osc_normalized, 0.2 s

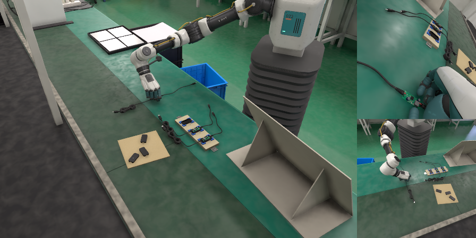R 391 -546 -4, 2 3 -100, 51 86 3, 13, tips 17 27 106, 17 66 108, 6 44 74, -10 40 66, -22 39 60. Base. Camera 1420 103 810, -71 -35 -61, -44 90 -1

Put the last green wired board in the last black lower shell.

[-0.002, -0.001, -0.007, 0.000, 0.000, 0.000, 0.83, 0.000, 0.000, 0.000, 0.000, -0.014, 0.001, 0.000, 0.000, 0.000, 0.000, 0.000, 0.000, 0.000, 0.000, 0.000, 0.000, 0.000, 0.000]
